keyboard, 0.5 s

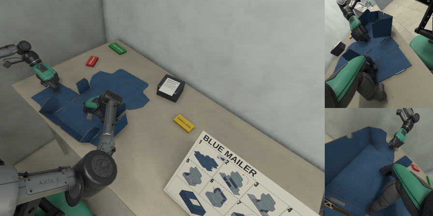R -223 761 551, -2 100 3, -84 -3 54, 96, tips 16 -13 122, 21 106 124, 4 106 125, -13 107 122, -28 105 102. L -486 778 716, 6 100 -4, -86 7 50, 27, tips 16 -18 106, 16 -76 107, 6 -44 74, -10 -40 66, -22 -39 60. Base. Camera 775, 10 76 64, 99 -13 0

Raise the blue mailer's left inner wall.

R> r1 x7 L> d9 r2 s6
